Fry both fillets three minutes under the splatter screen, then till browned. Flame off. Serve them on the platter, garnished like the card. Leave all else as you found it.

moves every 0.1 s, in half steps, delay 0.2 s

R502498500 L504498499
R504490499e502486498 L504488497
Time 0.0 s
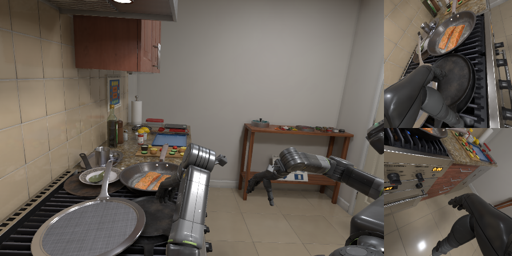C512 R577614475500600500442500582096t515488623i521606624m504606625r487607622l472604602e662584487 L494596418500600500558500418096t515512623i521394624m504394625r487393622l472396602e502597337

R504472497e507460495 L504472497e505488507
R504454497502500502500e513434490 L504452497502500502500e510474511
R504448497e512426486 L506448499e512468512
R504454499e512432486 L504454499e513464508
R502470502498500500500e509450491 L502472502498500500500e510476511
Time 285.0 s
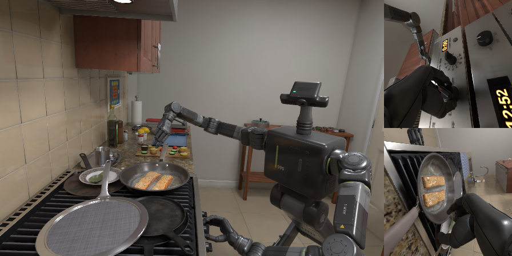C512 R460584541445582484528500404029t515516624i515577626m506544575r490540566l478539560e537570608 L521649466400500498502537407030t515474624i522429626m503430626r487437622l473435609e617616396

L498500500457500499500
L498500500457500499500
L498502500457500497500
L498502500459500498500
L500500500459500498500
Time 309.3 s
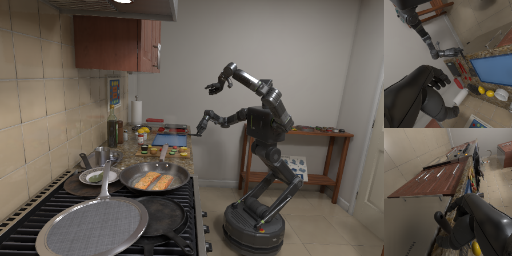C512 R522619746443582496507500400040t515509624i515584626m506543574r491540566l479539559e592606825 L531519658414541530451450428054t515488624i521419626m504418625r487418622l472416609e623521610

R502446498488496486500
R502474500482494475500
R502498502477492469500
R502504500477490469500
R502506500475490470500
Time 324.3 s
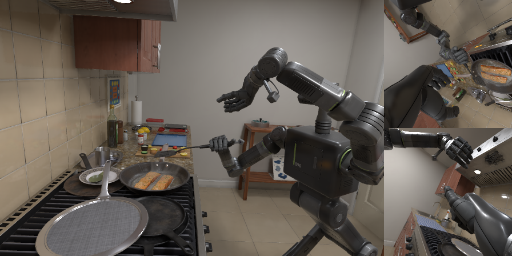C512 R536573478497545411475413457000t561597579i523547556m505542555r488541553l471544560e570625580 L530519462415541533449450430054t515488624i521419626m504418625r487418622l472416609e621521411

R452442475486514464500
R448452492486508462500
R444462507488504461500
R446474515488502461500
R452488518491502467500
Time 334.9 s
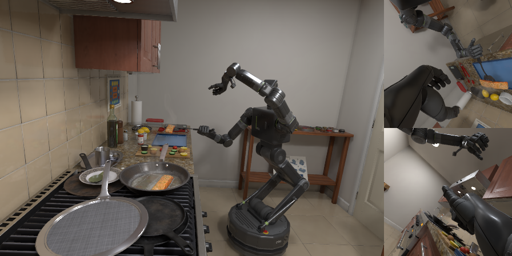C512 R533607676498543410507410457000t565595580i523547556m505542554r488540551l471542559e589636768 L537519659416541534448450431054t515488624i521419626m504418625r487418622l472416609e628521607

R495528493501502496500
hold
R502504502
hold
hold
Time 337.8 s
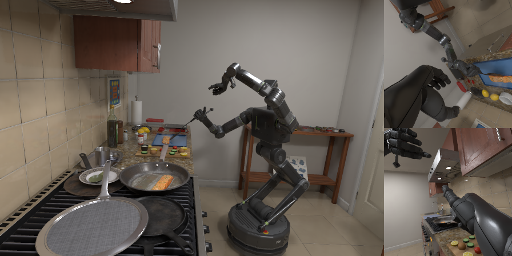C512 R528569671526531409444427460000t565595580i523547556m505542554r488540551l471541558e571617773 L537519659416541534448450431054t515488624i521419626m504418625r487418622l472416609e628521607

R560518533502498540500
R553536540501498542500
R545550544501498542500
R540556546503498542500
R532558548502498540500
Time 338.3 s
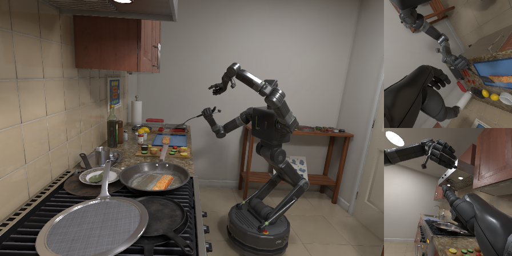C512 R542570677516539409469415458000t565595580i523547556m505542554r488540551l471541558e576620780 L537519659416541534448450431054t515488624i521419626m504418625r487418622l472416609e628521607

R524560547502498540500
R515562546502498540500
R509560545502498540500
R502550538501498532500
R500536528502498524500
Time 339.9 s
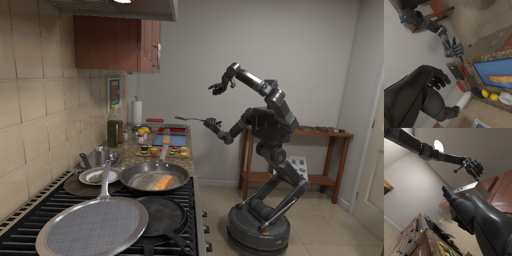C512 R548593693495543410516411456000t565595580i523547556m505542554r488540551l471541558e595634784 L537519658416542534448450431054t515488624i521419626m504418625r487418622l472416609e628521605

B515533501
L502498500 B517538501
B519544500
B521548500
B523553500
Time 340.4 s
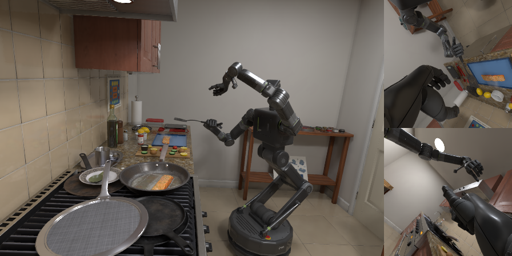C512 R547593676496543410516411456000t565595580i523547556m505542554r488540551l471541558e594634768 L536519641415542534448450431054t515488624i521419626m504418625r487418622l472416609e627521589

B524556501
B526560501
B527563501
B528565501
B529568501
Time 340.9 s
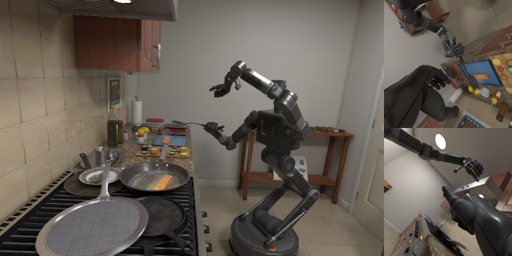C512 R546593646496543410516411456000t565595580i523547556m505542554r488540551l471541558e593634738 L535519611415542533448450430054t515488624i521419626m504418625r487418622l472416609e626521559

B531569501
B531570501
B531572501
B531572501
B531572501
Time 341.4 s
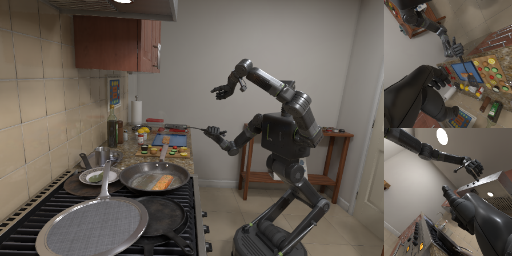C512 R544593608496543410516411456000t565595580i523547556m505542554r488540551l471541558e591634700 L534519572415541533448450430054t515488624i521419626m504418625r487418622l472416609e625521521

B531570501
B530569501
B530569501
B529567500
B528563500
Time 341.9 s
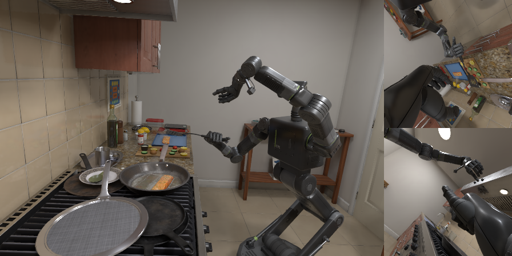C512 R543593568496544410516411456000t565595580i523547556m505542554r488540551l471541558e589634660 L533519532415541533449450430054t515488624i521419626m504418625r487418622l472416609e624521481

B526560501
B525557501
B523554501
B522550500
B520546501
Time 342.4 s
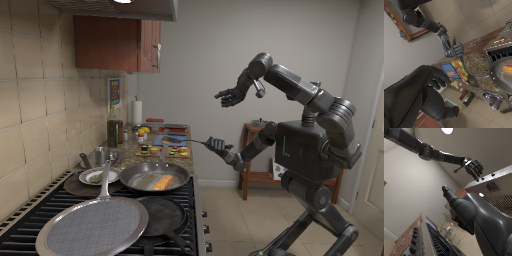C512 R542593532497544410516411456000t565595580i523547556m505542554r488540551l471541558e588634625 L532519496415541533449450430054t515488624i521419626m504418625r487418622l472416609e623521446

B518540501
B515535501
B513530500
B510524500
B508519500
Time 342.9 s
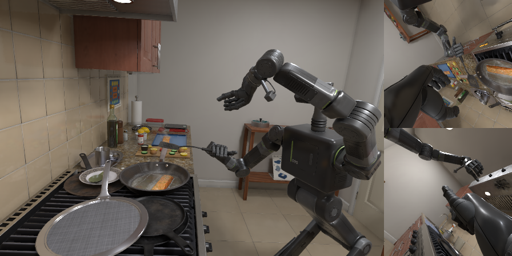C512 R541593507497544410516412456000t565595580i523547556m505542554r488540551l471541558e587634600 L531519471415541533449450430054t515488624i521419626m504418625r487418622l472416609e622521421

B506513500
B503507500
hold
hold
hold
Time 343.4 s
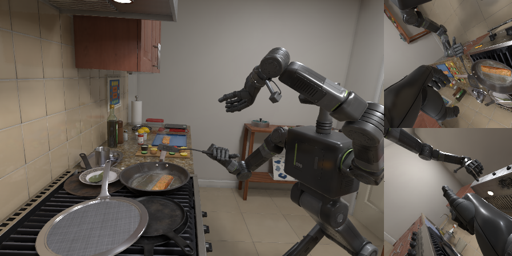C512 R541593497497544410516412456000t565595580i523547556m505542554r488540551l471541558e587634590 L531519461415541533449450430054t515488624i521419626m504418625r487418622l472416609e622521412

hold
hold
hold
hold
hold
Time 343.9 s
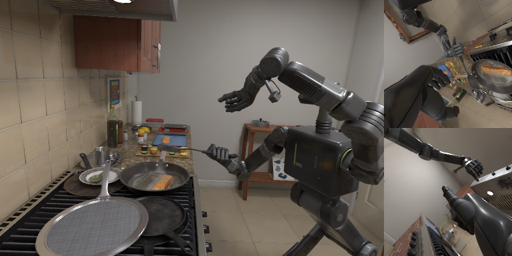C512 R541593498497544410516411457000t565595580i523547556m505542554r488540551l471541558e587634590 L531519462415541532449450430054t515488624i521419626m504418625r487418622l472416609e622521412

hold
R513476470498506490500
R524456435497512478500
R532438410495516470500l500500498
R528434407495518468500
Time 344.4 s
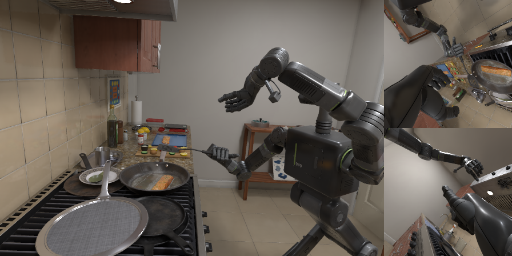C512 R541592496497543410514411457000t565595580i523547556m505542554r488540551l471541558e586634590 L531519462415541532449450430054t515488624i521419626m504418625r487418622l472416609e622521412

R524430405495518466500e444470464
R518430408493518467500e450486427
R510430409493518467500e469508381
R501434415492518465500
R491438429492516463500
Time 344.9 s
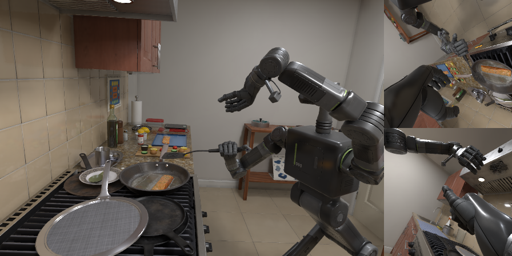C512 R547577474496541409483410460000t565595580i523547556m505542554r488540551l471541557e575629581 L531519462415541532449450430054t515488624i521419626m504418625r487418622l472416609e622521412

R482448450492514461500e493496402
R472460476490510461500e481482456
R463472498490506463500e478480491
R461486510489502467500
R466498513492500473500
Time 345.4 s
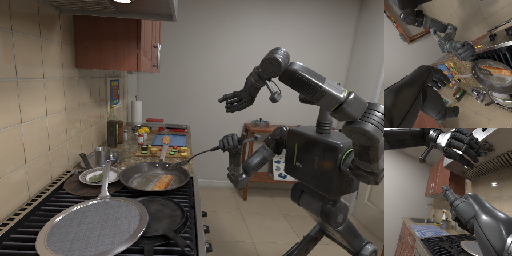C512 R544563459498535407451418470000t565595580i523547556m505542554r488540551l471541557e572630555 L531519461415541532449450430054t515488624i521419626m504418625r487418622l472416609e622521412

R479522509496500485500
R491538505
R498558502501500504500
R498566502504500510500 L502498502
R494576503507500519500
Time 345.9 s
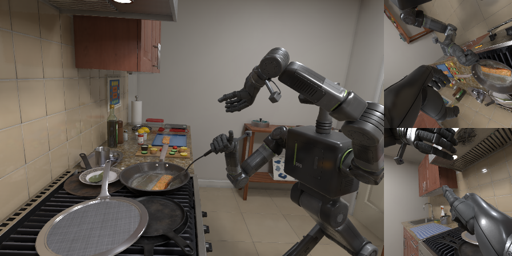C512 R537566460503530405436427475000t565595580i523547556m505542554r488540551l471541557e573630557 L531519462415541532449450430054t515488624i521419626m504418625r487418622l472416609e622521412

R492576503509500529500
R483574505509500529500
R473568508508500525500
R465556511507498519500e468456568
R462542514504498515500e460440565
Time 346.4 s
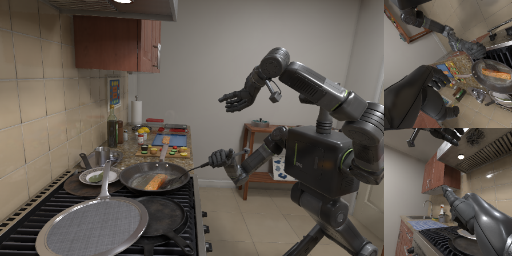C512 R535583461497535406450418471000t565595580i523546556m505541554r488540551l471541557e575632570 L531519462415541532449450430054t515488624i521419626m504418625r487418622l472416609e622521412

R460530514504500512500e461440551
R456522515503502508500e479466523
R458516515503500504500e506512489
R454512515501500504500
R450512516
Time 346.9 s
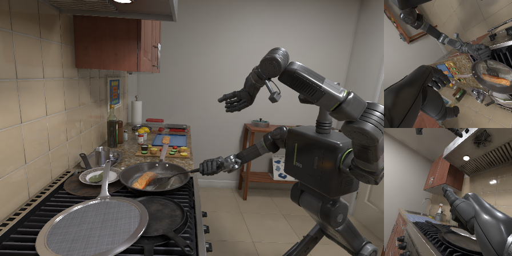C512 R525594464492539408462414467000t565595580i523546556m505541554r488540551l471541557e568620583 L531519462415541532449450430054t515488624i521419626m504418625r487418622l472416609e622521412

R444508519500500502500
R444506519
R448502518500498500500
R458500515
R477498510
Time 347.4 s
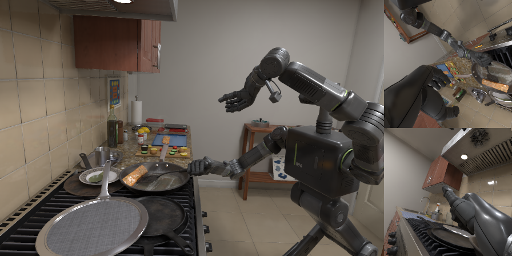C512 R512597468490539409465413466000t565595580i523546556m505541554r488540551l471541557e571627575 L531519462415541532449450430054t515488624i521419626m504418625r487418622l472416609e622521412

hold
R498500500
hold
R500498500
hold
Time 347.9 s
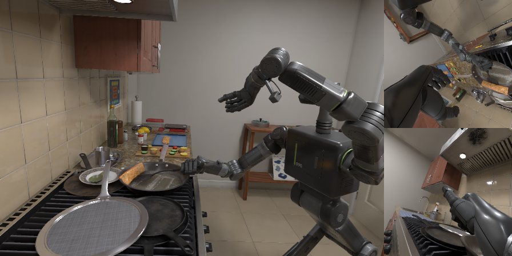C512 R507597470490540409466412466000t565595580i523546556m505541554r488540551l471541557e570627572 L531519462415541532449450430054t515488624i521419626m504418625r487418622l472416609e622521412

hold
R512492496497500494500
R527482490496500490500
R532464487496500488500
R529442489496498488500
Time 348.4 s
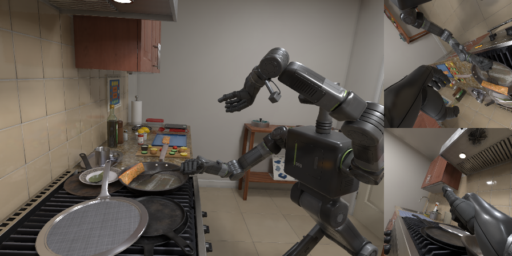C512 R507597470490539409465413466000t565595580i523546556m505541554r488540551l471541557e570627572 L531519462415541532449450430054t515488624i521419626m504418625r487418622l472416609e622521412

R517420493496498486500e457438533
R506402499496500486500e447416537
R500402502496500488500e448412532
R498414502497500492500
R502444502499500494500
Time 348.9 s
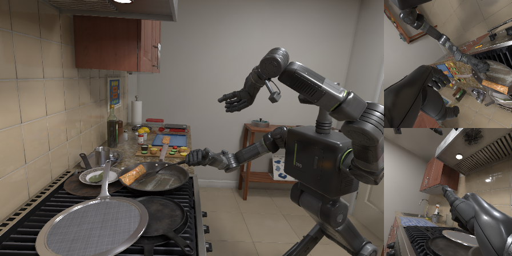C512 R511583467495537407457415469000t565595580i523547556m505541554r488540551l471541557e563616580 L531519462415541532449450430054t515488624i521419626m504418625r487418622l472416609e622521412

R502470500500500498500
hold
hold
hold
R467478509499500496500
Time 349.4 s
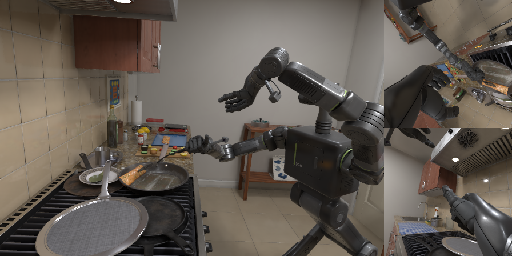C512 R511571468496536407453417470000t565595580i523547556m505541554r488540551l471541557e557605583 L531519462415541532449450430054t515488624i521419626m504418625r487418622l472416609e622521412

R430458517496500490500
R406448523496500486500
R410458522496500485500
R436476518496502488500
R465500511497502492500
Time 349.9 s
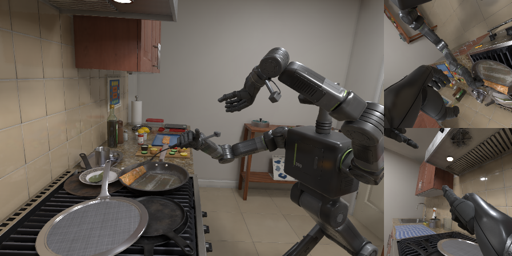C512 R500565470499534406448419471000t565595580i523547556m505541554r488540551l471541557e555604576 L531519462415541532449450430054t515488624i521419626m504418625r487418622l472416609e622521412

R486520504499502496500
R496526503499500496500
R506532497500500500500
R517534495
R527540492503502506500
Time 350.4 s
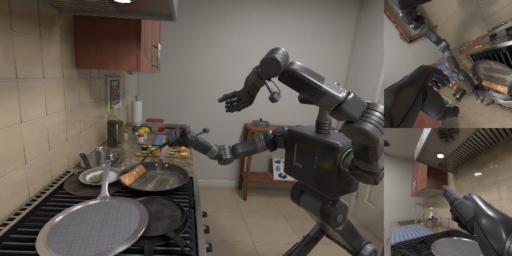C512 R490565473501532405442423474000t565595580i523547556m505541554r488540551l471541557e554604572 L531519462415541532449450430054t515488624i521419626m504418625r487418622l472416609e622521412

R533542491503500506500
R541540488503500508500e518528513
R546536487504498510500e519526515
R552532486504498510500e519522517
R552528486501498508500
